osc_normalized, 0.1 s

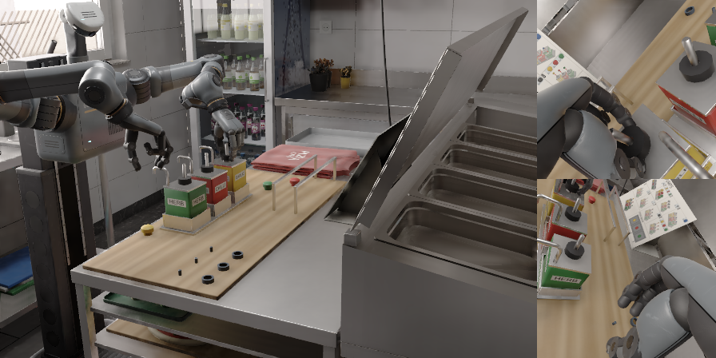R 526 -318 245, 1 0 -100, 59 81 1, 36, tips 17 21 124, 26 73 125, 6 73 125, -13 40 66. L 511 100 156, -2 2 -100, -95 31 3, 19, tips 17 -22 123, 26 -70 125, 6 -44 69, -13 -40 61. Base. Camera 1390 -1450 649, -41 86 -31, 90 43 -2

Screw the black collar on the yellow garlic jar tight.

[0.000, 0.000, 0.000, 0.000, 0.000, 0.000, 0.24, 0.000, 0.000, 0.000, 0.000, 0.000, 0.000, 0.000, 0.000, 0.000, 0.000, 0.000, 0.000, 0.001, -0.005, -0.003, -0.009, 0.000, -0.288, 0.92, 0.000, 0.000, 0.000, 0.000, 0.000, 0.000, 0.000, 0.000, -0.006, 0.000, -0.003, -0.006, 0.000, 0.000, 0.000]
